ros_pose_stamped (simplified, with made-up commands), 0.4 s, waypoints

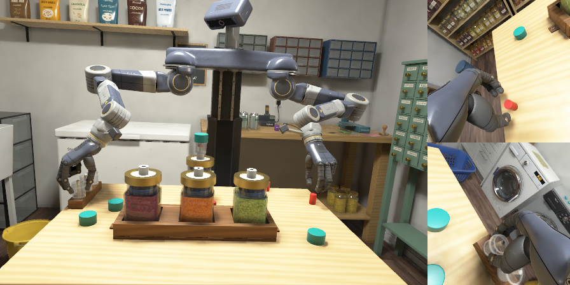R 455 -469 876, 0 0 -100, 50 -86 0, 28, tips 15 24 124, 24 67 125, 7 67 125, -10 40 60, -21 40 54. L 396 258 885, -1 -1 -100, -97 -24 1, 40, tips 15 -19 124, 23 -74 126, 6 -75 125, -10 -40 66, -21 -39 59. Base. Camera 1277 -132 1187, -98 6 -19, 5 100 5
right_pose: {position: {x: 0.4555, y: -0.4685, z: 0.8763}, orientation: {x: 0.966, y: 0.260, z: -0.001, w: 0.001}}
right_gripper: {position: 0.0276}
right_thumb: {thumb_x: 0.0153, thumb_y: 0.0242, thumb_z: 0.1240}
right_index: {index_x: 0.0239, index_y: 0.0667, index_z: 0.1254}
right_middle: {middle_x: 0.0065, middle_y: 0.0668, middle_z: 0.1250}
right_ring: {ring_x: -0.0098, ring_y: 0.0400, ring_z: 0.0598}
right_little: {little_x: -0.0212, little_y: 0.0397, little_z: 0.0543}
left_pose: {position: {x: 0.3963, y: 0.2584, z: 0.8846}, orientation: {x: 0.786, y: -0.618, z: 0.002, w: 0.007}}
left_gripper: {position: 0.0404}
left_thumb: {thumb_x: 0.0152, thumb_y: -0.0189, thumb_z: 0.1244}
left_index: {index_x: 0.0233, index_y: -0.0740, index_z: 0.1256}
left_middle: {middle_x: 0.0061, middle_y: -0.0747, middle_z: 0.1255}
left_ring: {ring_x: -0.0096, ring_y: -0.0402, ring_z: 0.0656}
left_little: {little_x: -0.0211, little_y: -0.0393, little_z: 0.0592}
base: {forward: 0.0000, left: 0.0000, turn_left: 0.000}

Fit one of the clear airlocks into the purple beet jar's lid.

right_pose: {position: {x: 0.4563, y: -0.4673, z: 0.9038}, orientation: {x: 0.966, y: 0.260, z: -0.001, w: 0.001}}
right_gripper: {position: 0.0127}
right_thumb: {thumb_x: 0.0179, thumb_y: 0.0533, thumb_z: 0.1134}
right_index: {index_x: 0.0215, index_y: 0.0503, index_z: 0.1203}
right_middle: {middle_x: 0.0058, middle_y: 0.0514, middle_z: 0.1189}
right_ring: {ring_x: -0.0098, ring_y: 0.0410, ring_z: 0.0568}
right_little: {little_x: -0.0212, little_y: 0.0407, little_z: 0.0523}
left_pose: {position: {x: 0.3961, y: 0.2584, z: 0.8847}, orientation: {x: 0.786, y: -0.618, z: 0.002, w: 0.007}}
left_gripper: {position: 0.0405}
left_thumb: {thumb_x: 0.0152, thumb_y: -0.0191, thumb_z: 0.1244}
left_index: {index_x: 0.0233, index_y: -0.0737, index_z: 0.1256}
left_middle: {middle_x: 0.0061, middle_y: -0.0749, middle_z: 0.1255}
left_ring: {ring_x: -0.0096, ring_y: -0.0402, ring_z: 0.0652}
left_little: {little_x: -0.0209, little_y: -0.0394, little_z: 0.0593}
base: {forward: -0.0001, left: 0.0000, turn_left: 0.000}
